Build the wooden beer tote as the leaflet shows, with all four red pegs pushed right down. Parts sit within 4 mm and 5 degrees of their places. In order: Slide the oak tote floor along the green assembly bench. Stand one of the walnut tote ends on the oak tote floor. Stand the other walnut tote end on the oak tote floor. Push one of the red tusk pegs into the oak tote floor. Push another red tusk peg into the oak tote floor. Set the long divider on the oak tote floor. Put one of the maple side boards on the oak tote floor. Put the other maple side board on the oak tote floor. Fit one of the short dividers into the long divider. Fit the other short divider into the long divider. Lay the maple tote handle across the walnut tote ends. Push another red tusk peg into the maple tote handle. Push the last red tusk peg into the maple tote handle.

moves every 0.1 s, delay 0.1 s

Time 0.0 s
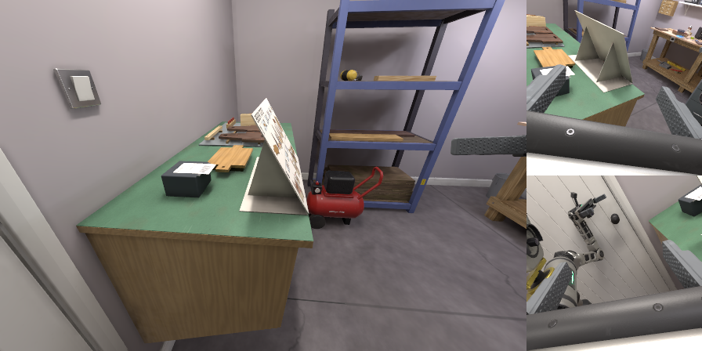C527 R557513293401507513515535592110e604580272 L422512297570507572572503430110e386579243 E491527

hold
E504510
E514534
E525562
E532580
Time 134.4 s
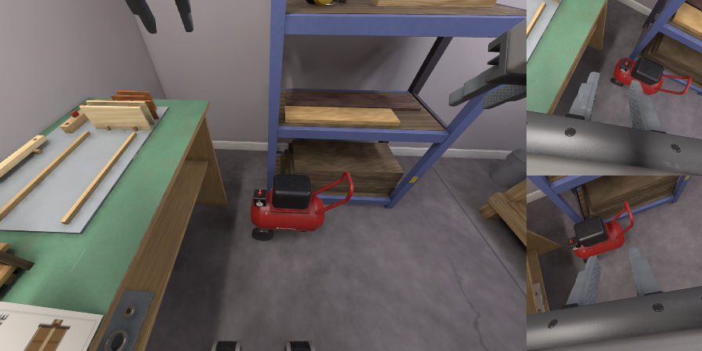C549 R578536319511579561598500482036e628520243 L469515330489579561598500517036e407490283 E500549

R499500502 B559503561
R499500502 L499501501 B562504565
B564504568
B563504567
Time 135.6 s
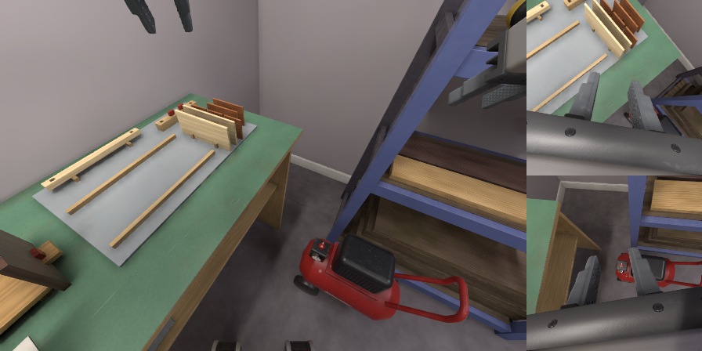C549 R578537319511579560598500482036e627519247 L469515330490579561598500517036e406490283 E500549

B499500513
B500500521
L499500501 B501500528
L499500500 B501500534
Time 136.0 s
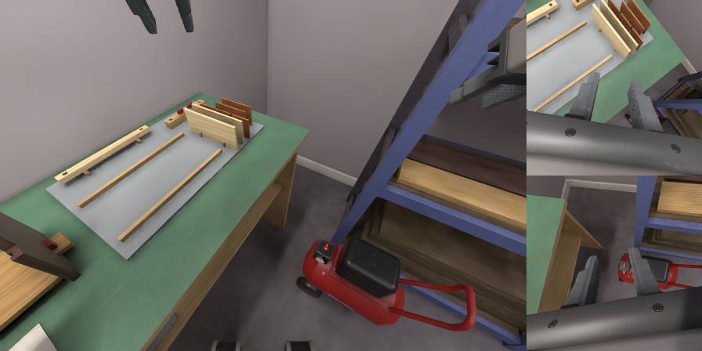C549 R578536319511579561598500482036e628520246 L469515330489579561598500517036e407490285 E500549

R500500501 B500500540
B500500546
R499500500 L499500499 B500500552
B500500557
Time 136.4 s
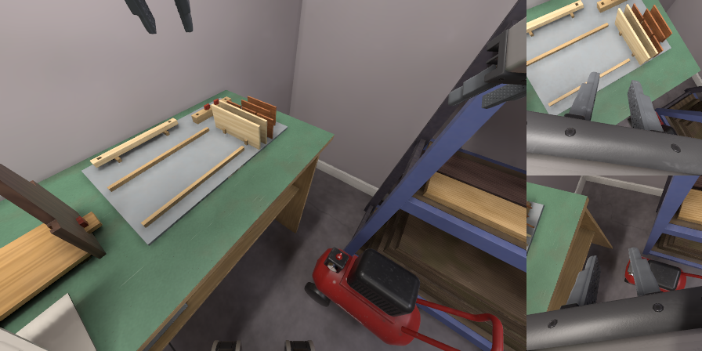C549 R578536319511579561598500482036e628519245 L469515330490579561598500517036e407490286 E500549

B500500562
B500500566
B500500570
B500500574
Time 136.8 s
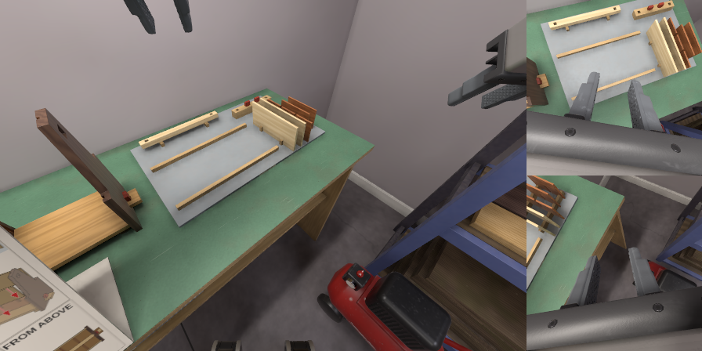C549 R578536319511579561598500482036e627519248 L469515329490579561598500517036e406490284 E500549

B500500577
R499500500 B500500579
B500500581
B500500583
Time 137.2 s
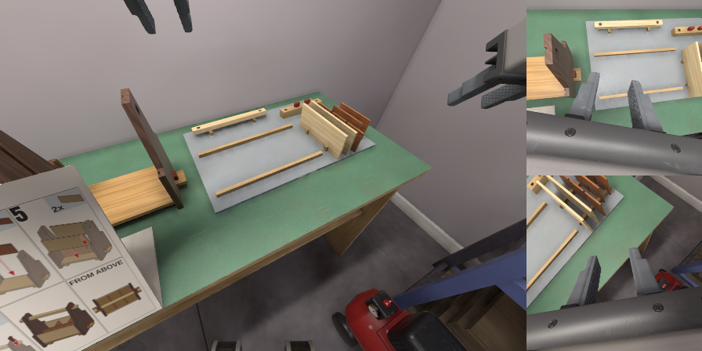C549 R578536319511579560598500482036e627519248 L469515329490579561598500517036e406490284 E500549

L499500500 B500500583
B500500583
B500500583
B500500583
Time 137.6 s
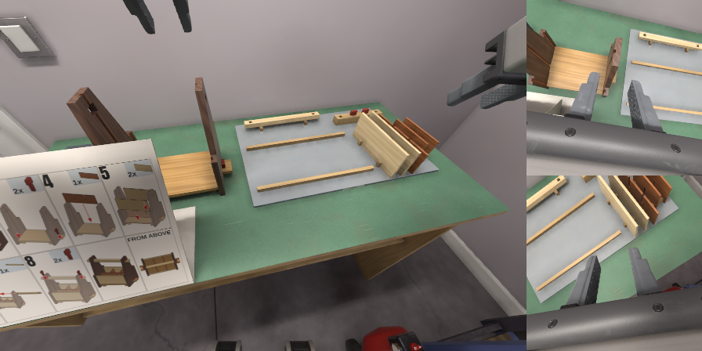C549 R578536319511579560598500482036e627519248 L469515329490579561599500517036e406490284 E500549

B500500581
B500500578
B500500576
B500500573
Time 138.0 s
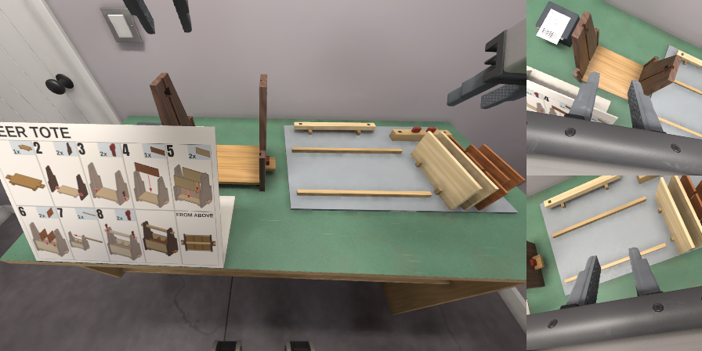C549 R578536319511579560598500482036e627519248 L469515329490579561599500517036e406490284 E500549

B500500570
B500500565
L501500500 B500500561
B500500556
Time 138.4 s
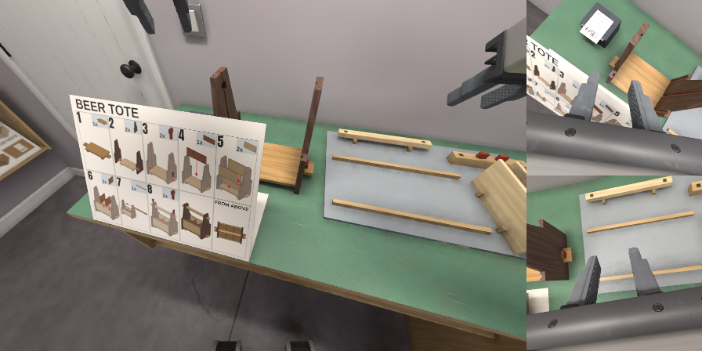C549 R578536319511579560598500482036e627519248 L469515329490579561599500517036e406490284 E500549

R501500500 B500500550
B500500544
B500500539
B500500533
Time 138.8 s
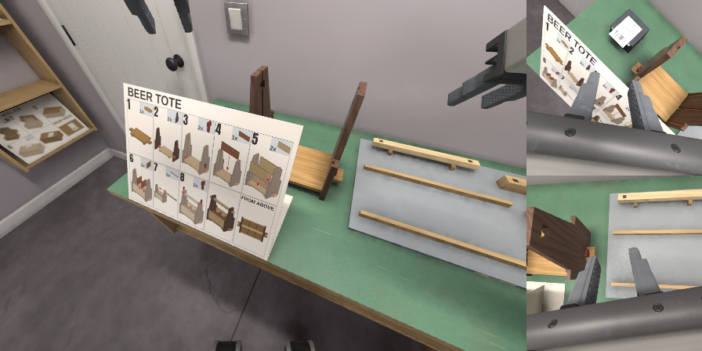C549 R578536319511579561598500482036e627519248 L469515330490579561599500517036e406490284 E500549

B500500526
R501500499 L501499500 B500500519
B500500512
L501500500 B500500505
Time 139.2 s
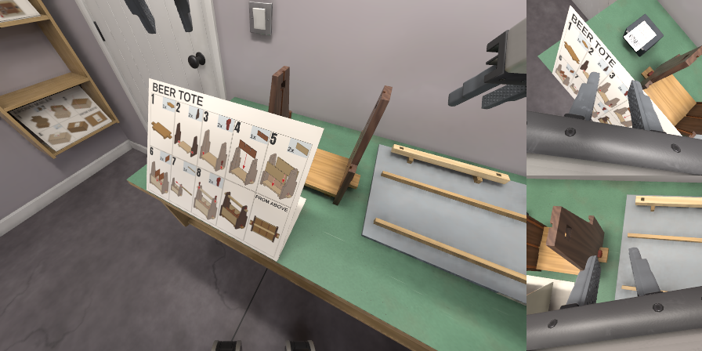C549 R578536319511579561598500482036e627520247 L469515330490579561598500517036e406490284 E500549

hold
hold
R505502498 L496502499
R511505496499501500500 L490504498
